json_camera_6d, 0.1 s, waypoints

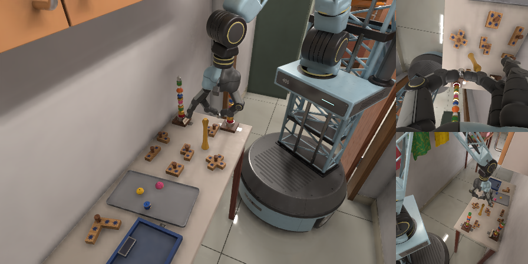R 69 -61 837, -2 77 63, -95 -21 22, 8, tips 0 -18 158, 30 95 176, 0 13 160, -30 101 174. Base. Camera 1357, -1 -77 -63
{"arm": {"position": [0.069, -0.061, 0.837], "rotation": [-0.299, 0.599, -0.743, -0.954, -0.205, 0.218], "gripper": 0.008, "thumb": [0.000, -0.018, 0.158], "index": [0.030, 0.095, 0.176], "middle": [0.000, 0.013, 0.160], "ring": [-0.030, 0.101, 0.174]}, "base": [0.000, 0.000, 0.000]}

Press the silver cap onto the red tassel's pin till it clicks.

{"arm": {"position": [0.097, -0.127, 0.875], "rotation": [-0.318, 0.606, -0.729, -0.948, -0.218, 0.233], "gripper": 0.000, "thumb": [0.000, -0.013, 0.155], "index": [0.030, 0.095, 0.177], "middle": [0.000, 0.006, 0.156], "ring": [-0.030, 0.108, 0.170]}, "base": [0.000, 0.000, -0.001]}
